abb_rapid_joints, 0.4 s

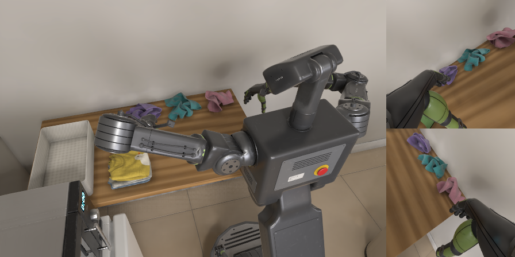R joints 73 46 -75 127 53 -77 54, 432 -97 1009, 0 -1 -100, 90 43 -1, 84, tips 15 -3 125, 21 96 126, 4 97 125, -13 97 121, -28 96 107. L joints -5 121 -30 125 153 9 -37, 414 375 1009, 21 -16 -96, -97 11 -23, 96, tips 15 13 123, 21 -106 124, 4 -106 125, -12 -106 121, -28 -105 102. Torso joints 467. Base. Camera -444 442 1863, 68 -19 -71, -29 -95 -3
T_ROB_R: MoveAbsJ [73.0,46.1,-74.6,126.6,52.8,-77.1,53.8], vmax, fine, tool0;
T_ROB_R: g_MoveTo 84.1;
T_ROB_R: Set_thumb [14.8,-3.0,124.6];
T_ROB_R: Set_index [21.4,95.7,125.9];
T_ROB_R: Set_middle [3.6,96.6,125.4];
T_ROB_R: Set_ring [-12.6,96.8,121.1];
T_ROB_R: Set_little [-27.5,96.0,106.6];
T_ROB_L: MoveAbsJ [-5.5,120.9,-29.6,124.8,153.2,8.9,-37.0], vmax, fine, tool0;
T_ROB_L: g_MoveTo 96.0;
T_ROB_L: Set_thumb [15.3,12.5,122.9];
T_ROB_L: Set_index [21.4,-105.8,124.2];
T_ROB_L: Set_middle [4.2,-106.1,125.0];
T_ROB_L: Set_ring [-12.2,-106.5,121.2];
T_ROB_L: Set_little [-27.8,-104.9,101.9];
Set_torso [466.6];
Set_base [0.0,0.0,0.0];

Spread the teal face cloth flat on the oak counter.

T_ROB_R: MoveAbsJ [72.9,46.1,-74.7,126.5,52.7,-77.1,53.8], vmax, fine, tool0;
T_ROB_R: g_MoveTo 83.5;
T_ROB_R: Set_thumb [14.7,-2.9,124.6];
T_ROB_R: Set_index [21.7,96.5,126.1];
T_ROB_R: Set_middle [4.1,96.0,125.4];
T_ROB_R: Set_ring [-12.5,97.2,121.9];
T_ROB_R: Set_little [-27.7,97.7,106.4];
T_ROB_L: MoveAbsJ [6.7,107.3,-34.0,120.3,135.5,-7.3,-24.6], vmax, fine, tool0;
T_ROB_L: Set_thumb [15.2,12.7,123.1];
T_ROB_L: Set_index [21.5,-105.9,124.1];
T_ROB_L: Set_middle [4.3,-106.1,124.9];
T_ROB_L: Set_little [-27.8,-104.9,102.1];
